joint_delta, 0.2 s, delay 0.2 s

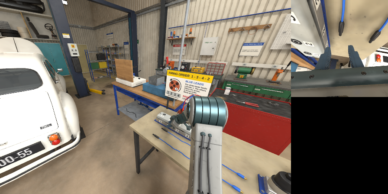R joints 12 28 -8 105 62 41 59, 642 -71 99, 51 38 -77, -77 60 -21, 38. Torso joints 432. Base. Camera 16 147 655, 90 -3 -43, -4 -100 0

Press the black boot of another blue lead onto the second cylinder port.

R536555546510642488473500 B500500500
